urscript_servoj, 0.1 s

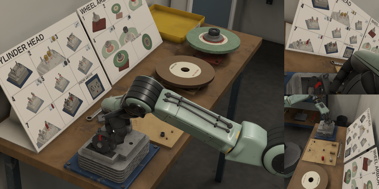R joints -34 13 98 -33 -85 50, 600 230 110, 7 -2 -100, 93 -36 7, 0, tips 22 42 128, 24 69 130, 8 52 84, -13 49 74. Torso joints 774. Camera -163 904 918, 59 -60 -55, -69 -72 5
servoj([-0.5953, 0.2354, 1.7059, -0.5674, -1.4911, 0.8755])
rq_move(255)
set_thumb([0.022, 0.042, 0.128])
set_index([0.024, 0.069, 0.130])
set_middle([0.008, 0.052, 0.084])
set_ring([-0.013, 0.049, 0.074])
set_torso([0.774])

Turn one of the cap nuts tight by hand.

servoj([-0.6038, 0.2457, 1.6926, -0.5875, -1.5128, 0.9144])
rq_move(254)
set_thumb([0.025, 0.061, 0.118])
set_index([0.029, 0.050, 0.119])
set_middle([0.008, 0.052, 0.080])
set_ring([-0.013, 0.049, 0.071])
